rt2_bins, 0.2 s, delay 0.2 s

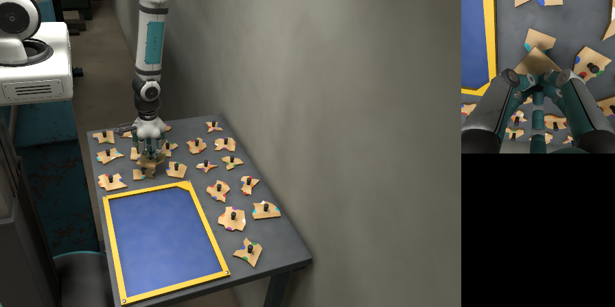R 362 57 928, 0 0 -100, 64 76 0, 10, tips 0 -12 145, 12 -4 145, 8 11 145, -8 11 145, -12 -4 145. Base. Camera 219 -977 1751, 31 73 -62, 94 -32 9

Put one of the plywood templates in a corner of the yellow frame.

0 103 95 128 127 128 70 255 128 128 128 128 128 128 128 128 128 128 128 128 128 128 128 128 128 128
